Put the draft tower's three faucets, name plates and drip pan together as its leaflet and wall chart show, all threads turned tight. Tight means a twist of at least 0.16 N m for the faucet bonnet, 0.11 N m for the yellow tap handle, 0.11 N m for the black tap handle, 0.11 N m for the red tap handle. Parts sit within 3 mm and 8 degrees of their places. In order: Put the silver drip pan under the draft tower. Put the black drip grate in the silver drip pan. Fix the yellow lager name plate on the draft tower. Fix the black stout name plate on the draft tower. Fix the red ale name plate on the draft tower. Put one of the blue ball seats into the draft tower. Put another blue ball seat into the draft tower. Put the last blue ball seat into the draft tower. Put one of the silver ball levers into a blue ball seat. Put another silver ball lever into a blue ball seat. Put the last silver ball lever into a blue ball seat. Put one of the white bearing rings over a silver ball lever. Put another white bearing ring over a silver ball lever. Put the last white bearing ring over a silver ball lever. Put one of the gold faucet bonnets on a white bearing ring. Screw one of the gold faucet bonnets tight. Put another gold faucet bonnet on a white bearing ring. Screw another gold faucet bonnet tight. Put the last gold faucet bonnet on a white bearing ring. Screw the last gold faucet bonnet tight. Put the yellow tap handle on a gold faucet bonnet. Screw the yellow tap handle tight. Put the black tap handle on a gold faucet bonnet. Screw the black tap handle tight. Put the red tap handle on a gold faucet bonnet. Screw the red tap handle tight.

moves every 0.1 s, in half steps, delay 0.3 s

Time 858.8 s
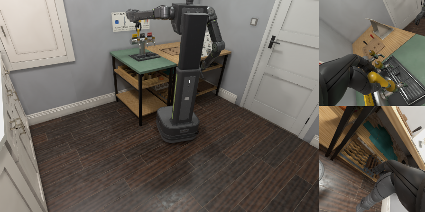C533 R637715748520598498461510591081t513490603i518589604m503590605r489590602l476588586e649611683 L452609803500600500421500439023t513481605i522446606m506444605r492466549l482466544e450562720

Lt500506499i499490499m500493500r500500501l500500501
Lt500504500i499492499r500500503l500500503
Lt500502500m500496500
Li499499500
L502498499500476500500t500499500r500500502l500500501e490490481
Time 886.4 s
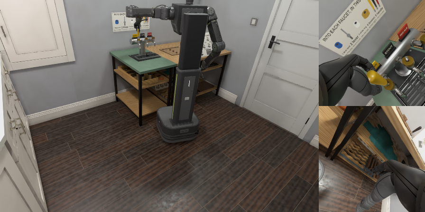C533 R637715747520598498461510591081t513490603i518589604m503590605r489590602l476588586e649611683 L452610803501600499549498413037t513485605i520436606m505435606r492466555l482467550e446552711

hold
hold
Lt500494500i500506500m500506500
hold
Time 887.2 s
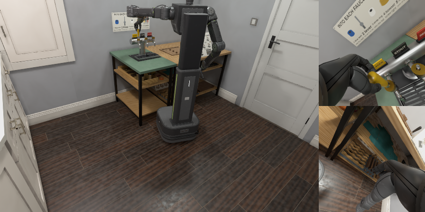C533 R637715748520598498461510591081t513490603i518589604m503590605r489590602l476588586e649611683 L452609803500600500568500427027t513481605i520441606m505441606r492466555l482467550e447552714

Lt501486496i499505498m500505497r500500498l500500498
Lt502477493i499508497m499508496
Lt502476492i499511497m499510496r500500497
Li499512496m499511495l501500498
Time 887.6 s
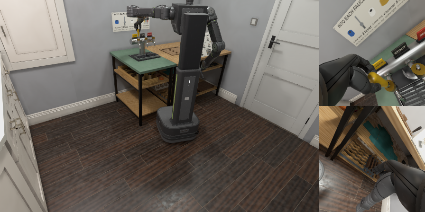C533 R637715748520598498461510591081t513490603i518589604m503590605r489590602l476588586e649611683 L452609803500600500568500427023t513480605i520444606m505443605r492466555l482467550e447553714

Lr500500498
Li498512496m500512496r500500498l501500498
L504498498500524500500m500511496r500500498l500500498
L504500498500570500500
L503500496500608500500r500500498l500500498
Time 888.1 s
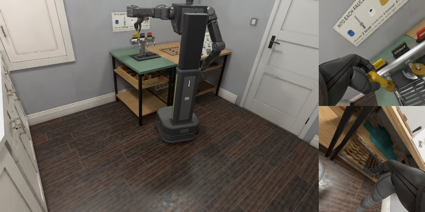C533 R637715748520598498461510591081t513490603i518589604m503590605r489590602l476588586e649611683 L452609803500600500568500427021t513478604i521445605m504444605r492466552l483467547e447553714

L502500495500626500500
L498498496502630499500
L497498499504630498500r500499498l500499499
L497498504504630498500
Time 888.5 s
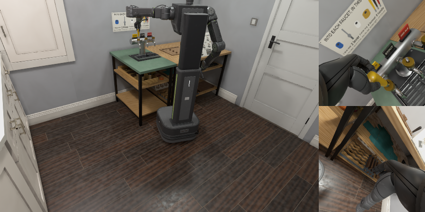C533 R637715747520598498461510591081t513490603i518589604m503590605r489590602l476588586e649611683 L453610803500600498534498406021t514478604i520445605m504444605r492466549l482467545e446553710

L502498504504634498500
L504498503504628495500e529518580
L505498502504592495500t501477492r499499499l500499499
L504496500503550496500
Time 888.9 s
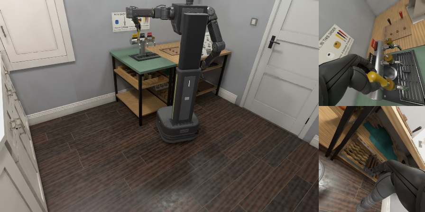C533 R637715747520598498461510591081t513490603i518589604m503590605r489590602l476588586e649611683 L452610803498600498451497413021t514478604i520445605m504444605r492465548l482466544e446555712

hold
hold
L504498498
Lt500479493m500510497r500499500
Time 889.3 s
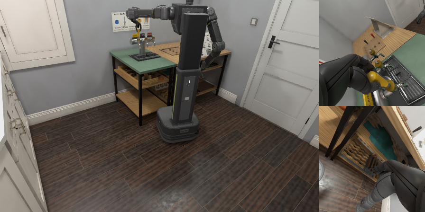C533 R637715748520598498461510591081t513490603i518589604m503590605r490590602l476588586e649611683 L452609803500600500421500439021t514478604i520445605m504444605r491464547l482465543e449557720

Lt500489498i499505499m500505499
Lt501500500i500499500m500500499r500501500
Lt500501500m500499500r500501500
Lt500501500i500498500m500498500
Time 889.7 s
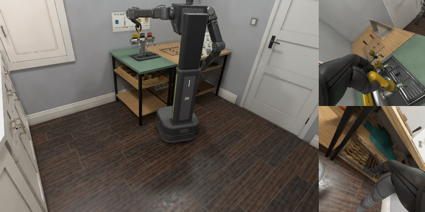C533 R637715747520598498461510591081t513490603i518589604m503590605r489590602l476588586e649611683 L452609803500600500421500439021t513478604i520445605m504444605r491464547l482465543e449557721

Lt500501500i500498500m500498500
Lt500503500i500497500m500497500
Lt499506500i500494500m500494500r500501503l500501501
Lt499505500m501495500l500502505
Lt499503500r500501506l500501503
hold
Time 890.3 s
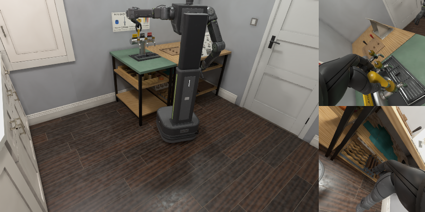C533 R637715748520598498461510591081t513490603i518589604m503590605r489590602l476588586e649611683 L452609803500600500421500439028t514481605i521442605m504441605r492465547l482465543e449557721

Li499499500r500500502l501501502
Lr500500502l501501503
L501498497500472500500
L499498498499426503500t500499500r500500502
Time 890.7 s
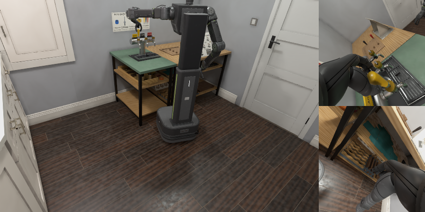C533 R637715747520598498461510591081t513490603i518589604m503590605r489590602l476588586e649611683 L452609803500600500421500439037t513486605i521436605m505436605r492466553l482466546e449557721

L498498496499388503500l500500501
L502498495501372502500r500500501l500500501
L505496497504372500500
L507496501504372500500
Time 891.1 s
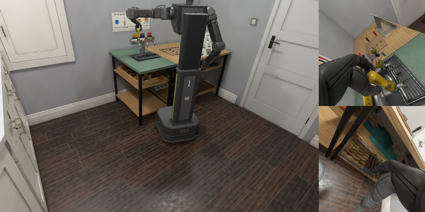C533 R637715748520598498461510591081t513490603i518589604m503590605r489590602l476588586e649611683 L452610804499600499431499428038t513486605i520436605m505436605r492466554l482467549e448556717

L506496503504370500500e500484504
L505494504505366502500
L502494504506374503500
L501494502505412504500
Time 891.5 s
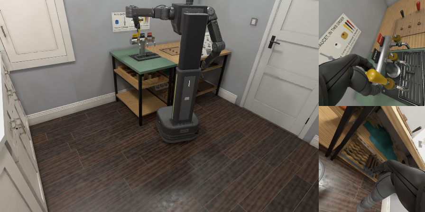C533 R637715747520598498461510591081t513490603i518589604m503590605r489590602l476588586e649611683 L452610803500600497498497400037t513485605i520436605m505436605r492466555l482467550e445552708

hold
hold
hold
L501498497
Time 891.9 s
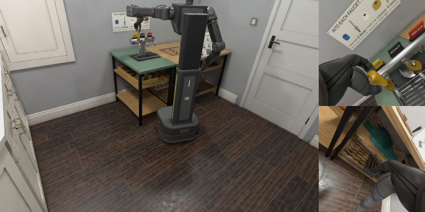C533 R637715748520598498461510591081t513490603i518589604m503590605r489590602l476588586e649611683 L452610803501600499563499423037t513485605i520436605m505436605r492466555l482467550e446552713

Lt500498500i500501500m500501500
L503498501t500494500i500505500m500505500
hold
L503498501t500494500i500505500m500505500
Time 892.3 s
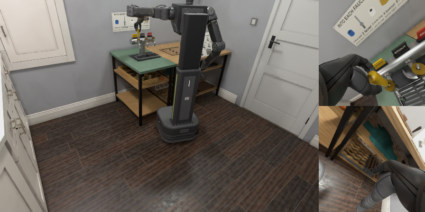C533 R637715747520598498461510591081t513490603i518589604m503590605r490590602l476588586e649611683 L452609803500600500568500427037t513485605i520436605m505436605r492466555l482467550e447552714

Lt500495500i500505500m500505500
Lt500497500i500506500m500505500
Lt500497499i500502499m500501499
L504500498500534500500t501487496i500504498m500504498r500500499l500500499
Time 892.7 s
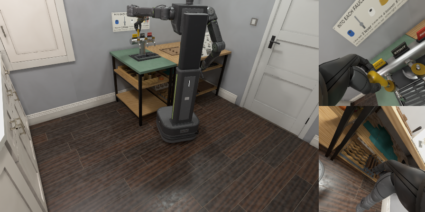C533 R637715748520598498461510591081t513490603i518589604m503590605r489590602l476588586e649611683 L452609804500600499568500427026t513479605i520441606m505441605r492466555l482467550e447552715

L503500496499578498500t502479493i499508497m500507496r500500497l501500498
L502500495499614498500t502477492i499511497m500510496
L501498493502628499500l501500498
L500498496504630498500t501479493r500500498l500500498
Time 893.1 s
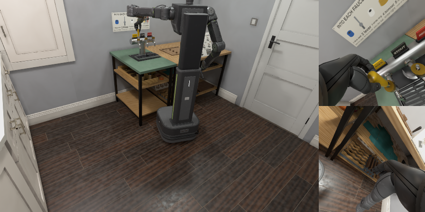C533 R637715748520598498461510591081t513490603i518589604m503590605r489590602l476588586e649611683 L452610804500600499565500424024t513479605i520443605m505443605r492466555l482467550e447552714

L497498499504628498500i498511497r500500498e503508510
L498498501504630498500r500500498l500500498
L501496502504636498500
L503496501504624495500r500500498l500499498
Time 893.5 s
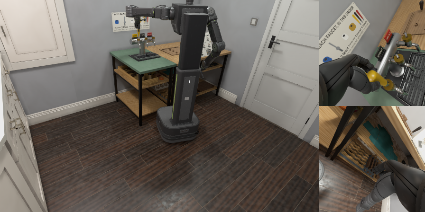C533 R637715747520598498461510591081t513490603i518589604m503590605r489590602l476588586e649611683 L453610803500600497502497400022t514477604i521443605m506443605r492466552l483467547e445552708

L505496502504584495500
L506496499
Lr500499498l500499499
hold
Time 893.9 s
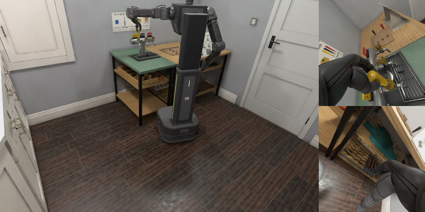C533 R637715747520598498461510591081t513490603i518589604m503590605r489590602l476588586e649611683 L452610803499600499433498426022t514477604i520443605m506443605r492467550l482467545e448555716

hold
hold
hold
Lr500499499l500499499
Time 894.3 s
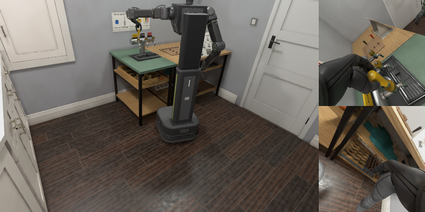C533 R637715747520598498461510591081t513490603i518589604m503590605r489590602l476588586e649611683 L452610803500600500421500439022t514477604i520443605m506443605r492466548l482466543e449557720

L502496499
hold
hold
hold
Lt500482494i498509498m499509497r499499500
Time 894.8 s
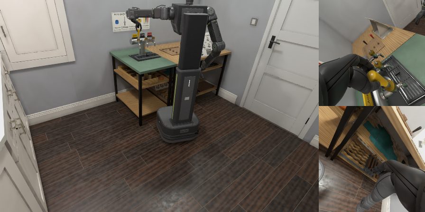C533 R637715747520598498461510591081t513490603i518589604m503590605r489590602l476588586e649611683 L452610803500600500421500439022t514477604i520443605m506443605r492465547l482465542e449557720

Lt500492498i499504499m500504499r500499500
Lt500501500i500499500m501500500r500501500
Lt500501500m501499500r500501500
Lt500501500i500498500m500498500
Lt500502500i500498500m500498500
Lt500505500i500496500m500496500
Lt500506500i500495500m500495500r500501503l500501501
Lt499505500i500497500m499497500l500502504
Lt499502500r500501506l501503504
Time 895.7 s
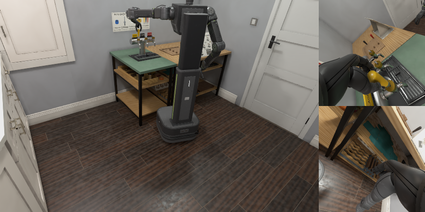C533 R637715747520598498461510591081t513490603i518589604m503590605r489590602l476588586e649611683 L452609803500600500421500439028t514480604i520440605m506440605r492465547l482465542e449557720

L502498499500498500500l501501505
L502498499500464500500
L501498497498418501500r500500502e476480438
L500498496498384501500r500500502l500500502
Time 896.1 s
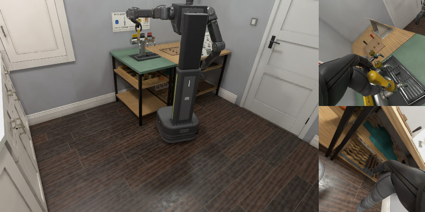C533 R637715748520598498461510591081t513490603i518589604m503590605r489590602l476588586e649611683 L452609803500600500421500439037t513485605i520436605m505436605r492466551l482467546e449557720

L502498495500372500500
L505496497504370500500
L507496501504372500500e493474483
L506496503505370502500
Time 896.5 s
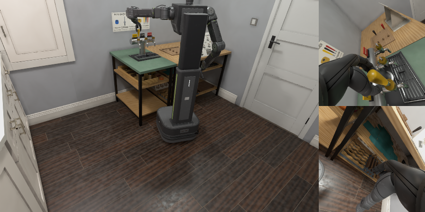C533 R637715748520598498461510591081t513490603i518589604m503590605r490590602l476588586e649611683 L452610803499600498448497415037t513485605i520436605m505436605r492467554l482467549e447554713

L505496504504366503500
L502494504505380504500
L501492502505422504500
L500494500504462503500
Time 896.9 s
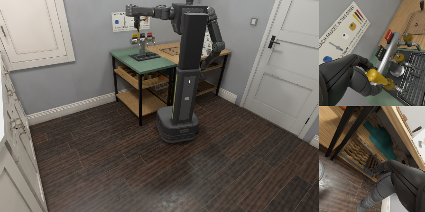C533 R637715747520598498461510591081t513490603i518589604m503590605r489590602l476588586e649611683 L452610803501600497521497402037t513485605i520436605m505436605r492466555l482467550e445550708

hold
hold
hold
hold
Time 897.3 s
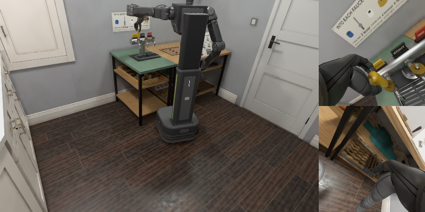C533 R637715748520598498461510591081t513490603i518589604m503590605r489590602l476588586e649611683 L452609804500600500567500426037t513485605i520436605m505436605r492466555l482467550e447550714

hold
L504500498
L503500496
hold
hold
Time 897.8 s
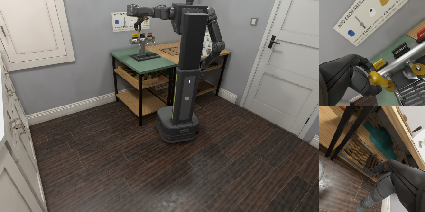C533 R637715748520598498461510591081t513490603i518589604m503590605r489590602l476588586e649611683 L452609804500600500568500427037t513485605i520436605m505436605r492466555l482467550e447550715

hold
L504500500t500498500i500502500m500502500
L505500502t500495500i500505500m500505500
L505498502t500495500m500505500
Lt500495500i500505500m500505500
Lt500496500i500505500m500505500
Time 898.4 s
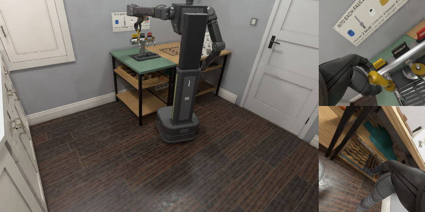C533 R637715748520598498461510591081t513490603i518589604m503590605r489590602l476588586e649611683 L452610803500600500568500427036t513485605i520436605m505437605r492466555l482467550e447550714

L504498498500508500500t500496500i500505500m500505500
L503498496500546500500t500499500i499501500m500501500
L502500495500590500500t501490497i499503499m500503498r500500499l500500499
L499500494499618498500t501481495i499507498m500507497r500500498l500500498
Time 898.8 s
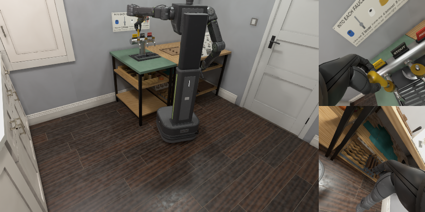C533 R637715748520598498461510591081t513490603i518589604m503590605r489590602l476588586e649611683 L453610804500600500568500427025t513480605i520442605m505442606r492466555l482467550e447550715

L497498495502626499500t501477492i499511497m500510496r500500497l501500498e490496469
L496498497502624499500l501500498
L497496499504622500500i498512497m500512496r500500498l501500498
L498496501504626498500t500479493r500500498l500500498
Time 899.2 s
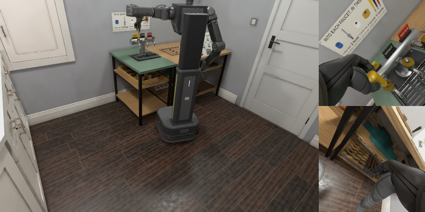C533 R637715748520598498461510591081t513490603i518589604m503590605r489590602l476588586e649611683 L453610803500600498534498406023t514478604i520443605m505443605r492466554l482467549e445551710

L501496502503634496500r500500498l500500498
L504496500504620495500
L507496501504580495500r500500498l500499498
hold
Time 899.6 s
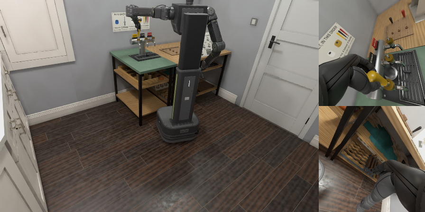C533 R637715747520598498461510591081t513490603i518589604m503590605r489590602l476588586e649611683 L452610803499600498463497407021t514478604i520443605m505444605r492467552l483467546e446552711

hold
Lt500479493r500499499l500499499
hold
hold
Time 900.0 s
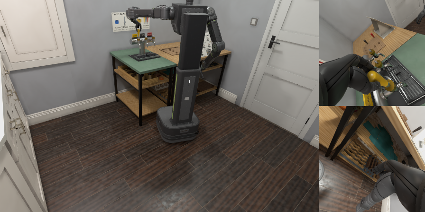C533 R637715748520598498461510591081t513490603i518589604m503590605r490590602l476588586e649611683 L452610803500600500421500439021t514478604i520444606m505444606r492467549l482466544e449556720

hold
Lt500479493r500499499
L502496499
hold
hold
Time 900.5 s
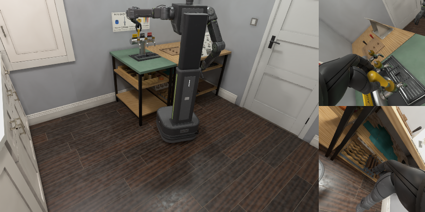C533 R637715748520598498461510591081t513490603i518589604m503590605r489590602l476588586e649611683 L452610803500600500421500439021t513478604i520444606m505444606r492465548l482465543e449556721

Lr499499499
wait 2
Lt499488497i499506498m500507497
Lt500499500i500501500m500501500
Lt500501500i500499500m500499500r501500500
Lt500501500i500498500m500498500
Lt500501500i500498500m500498500
Lt500502500i500497500m500497500
Lt500506500i500494500m500494500r499501501l500501502
Lt499505500r500502505l500501503
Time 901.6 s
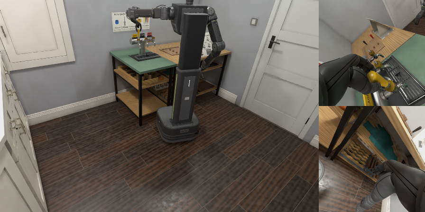C533 R637715747520598498461510591081t513490603i518589604m503590605r490590602l476588586e649611683 L452610803500600500421500439026t513480605i520442606m505441606r492464547l482465543e449556721

Lr499500504
Lr500501503l501502503
Lr500500502l501502503
hold
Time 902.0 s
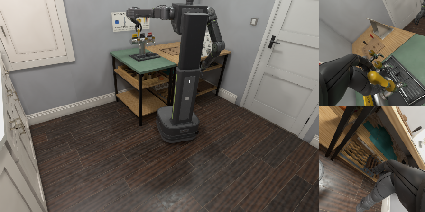C533 R637715748520598498461510591081t513490603i518589604m503590605r489590602l476588586e649611683 L452610803500600500421500439036t513485605i520436606m505436606r492466550l482466545e449556721

L502498499500478500500m500501499r500500502l500500501
L501498497500434500500l500499501e478482450
L499498498499396503500r500500502
L502498495501378502500
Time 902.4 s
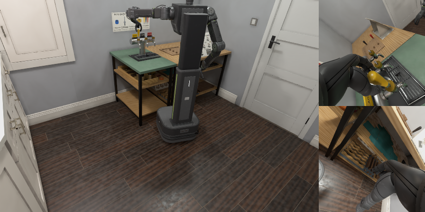C533 R637715748520598498461510591081t513490603i518589604m503590605r489590602l476588586e649611683 L452610804500600500422500437037t513486605i520435606m505436606r492466553l482468549e449556720

L504496495503376501500i500501500l500500501
L506496499504378498500r500500501
L507496501504378500500
L505496502504372500500e506488520
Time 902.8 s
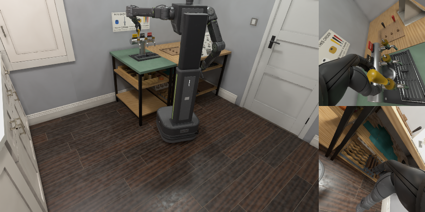C533 R637715747520598498461510591081t513490603i518589604m503590605r489590602l476588586e649611683 L452610803499600497475497403037t513486605i520435606m505436605r492466555l482467550e445551710

L502494504504368503500
L501494502505396504500
L501494502505438504500
hold
